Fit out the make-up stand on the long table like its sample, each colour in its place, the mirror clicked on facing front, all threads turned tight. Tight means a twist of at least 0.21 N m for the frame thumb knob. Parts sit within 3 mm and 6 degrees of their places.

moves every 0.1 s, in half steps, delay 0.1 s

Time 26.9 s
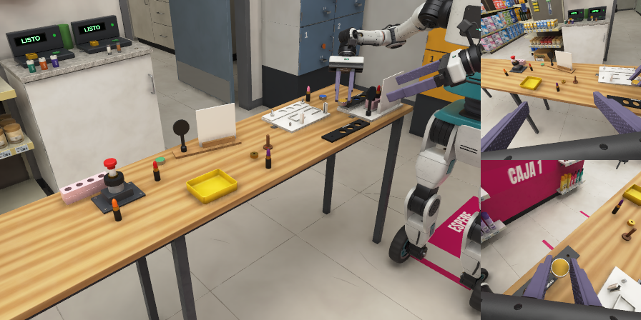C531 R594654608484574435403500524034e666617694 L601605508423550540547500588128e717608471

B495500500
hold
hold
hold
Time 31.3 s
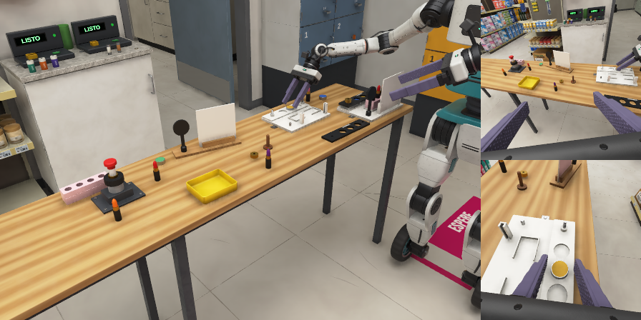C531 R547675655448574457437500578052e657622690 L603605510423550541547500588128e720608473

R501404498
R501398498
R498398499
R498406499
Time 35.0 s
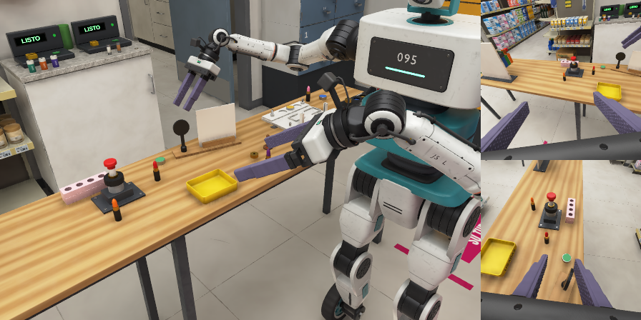C531 R442636563449574457436500577052e547610606 L501605419423550539545500589128e618608384

B533500501
B527500500
B521500500
B514500500
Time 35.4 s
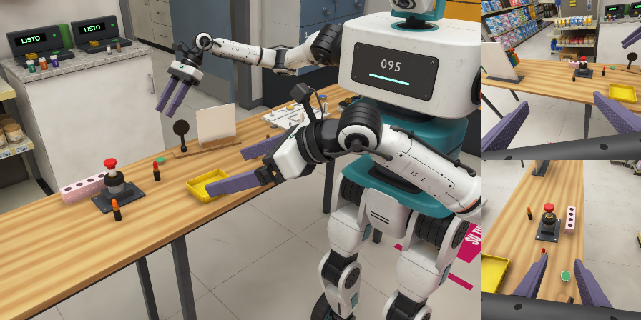C531 R430636553449574457436500576052e535610595 L489605409423550539545500589128e606608374

B506500500
hold
hold
hold
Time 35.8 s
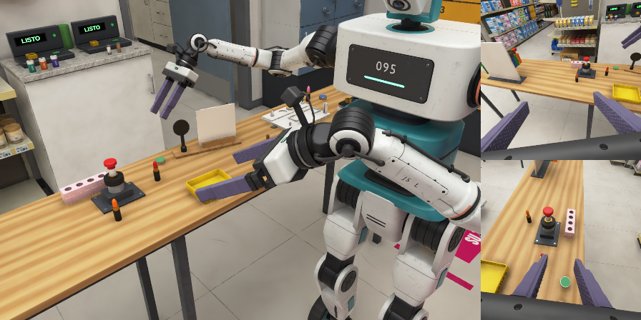C531 R428636551449574456436500576052e532610593 L486605407423550539545500589128e603608372

hold
R498504501500508500500
R497510503501516498500
R495514503501524498500
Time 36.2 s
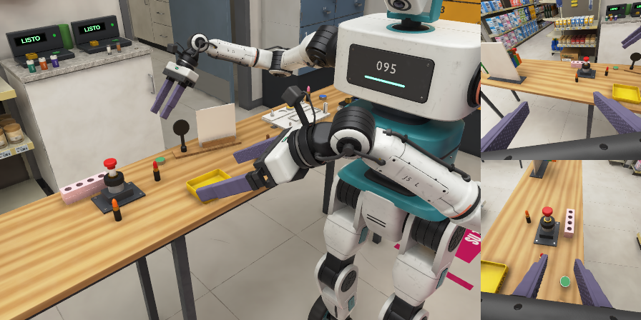C531 R427637551448574458438500578052e533610593 L486605407423550539545500589128e604608372

R491516502501530498497
R491518502501534498500
R493522504502536499500
R493522504502536499500
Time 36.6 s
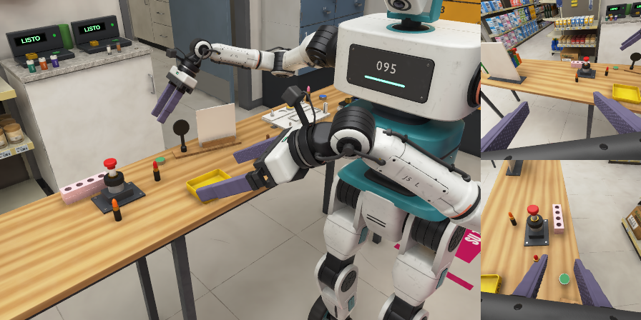C531 R426640551441575470456501590052e534611593 L486605407423550539545500589128e603608372

R495520505501536498500
R495518505501538498500
R495520505501538498500
R493520504500536500500
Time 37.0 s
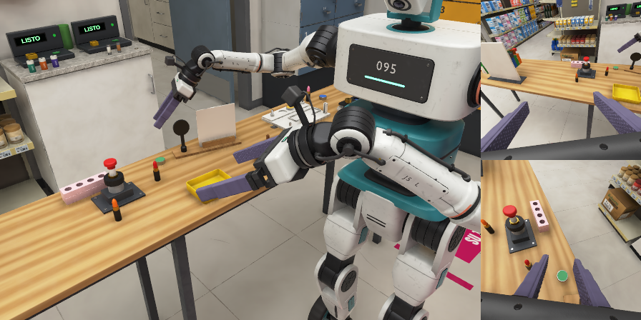C531 R425645553436576489483500599049e533611593 L486605407423550539545500589128e603608372

R495522505499536498500
R497520503499536498500
R496520505501538498500
R497520503499538498500
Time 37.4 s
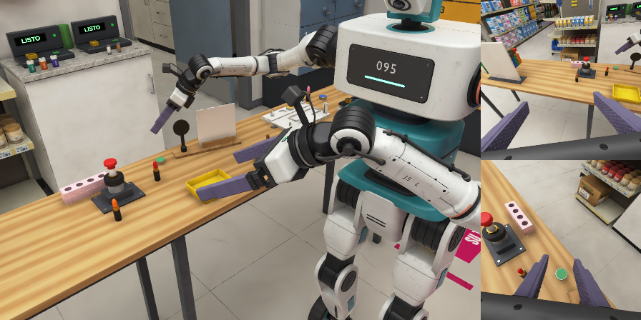C531 R423650553437577507511500599049e527610591 L486605407423550539545500589128e603608372

R497522503499536498500e458476488
R499522504499536498500
R499522504499536498500
R497524503499536498500
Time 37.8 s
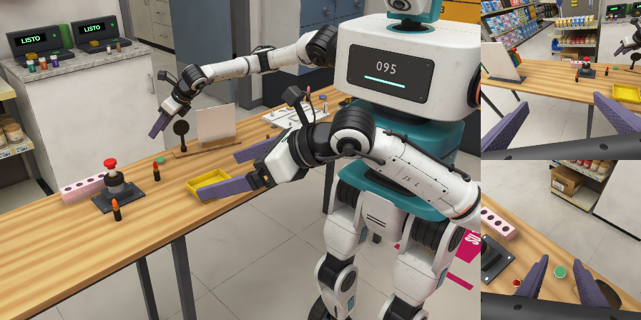C531 R423655554443578524539500592049e518606588 L486605407423550539545500589128e603608372

R499528504499536498500
R501534504499538498500
R501538504499538498500
R499538502498536499500
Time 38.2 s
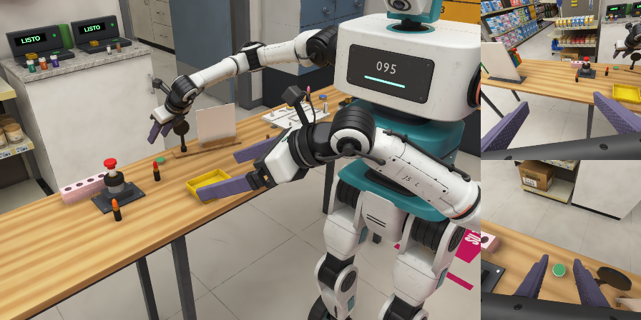C531 R422661555453579539564500577049e507601582 L486605407423550539545500589128e603608372

R501540498496534499500
R501538498496532499500e479534455
R501532498499530498500e478518459
R500524500500524500500e482512468
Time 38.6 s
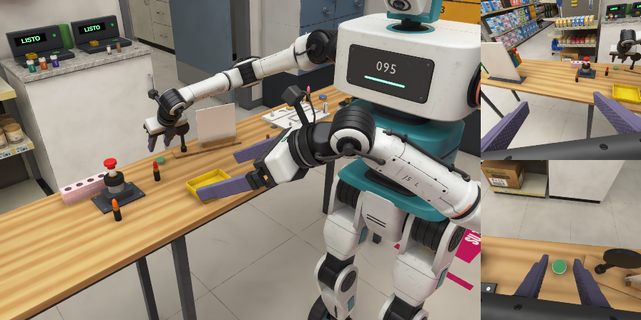C531 R422670556466581548582500557049e503611571 L486605407423550539545500589128e603608372

R501518498500516500500e489506478
hold
R500502500
hold
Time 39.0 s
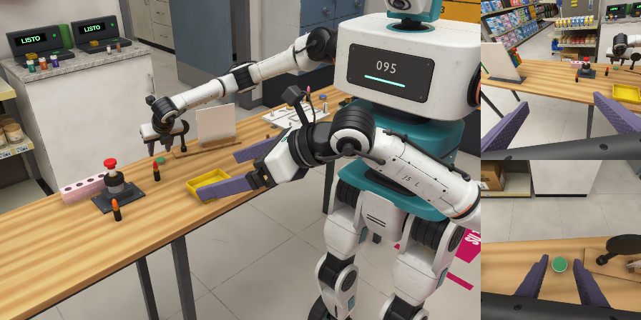C531 R422673555473581553589500546049e500613566 L486605407423550539545500589128e604608372

hold
R495518505e498498499
R492536512e496496499
R492540514
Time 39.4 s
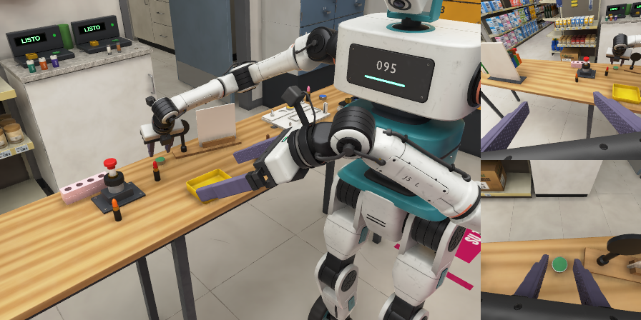C531 R422675556473581552589500546049e499613566 L487605407423550539545500589128e604608372

R491534512
R495520505
R499506502
hold
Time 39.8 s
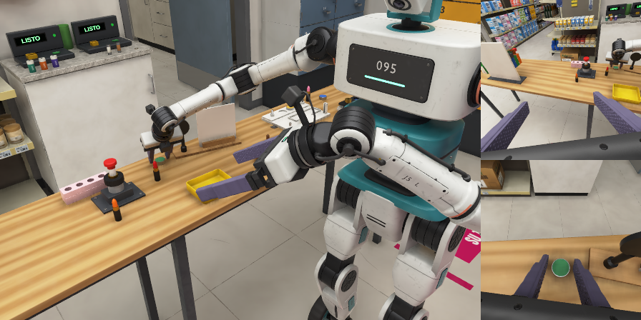C531 R420682558473581552589500546049e499614565 L486605407423550539545500589128e604608372

hold
R500500500500500500481
hold
hold
hold
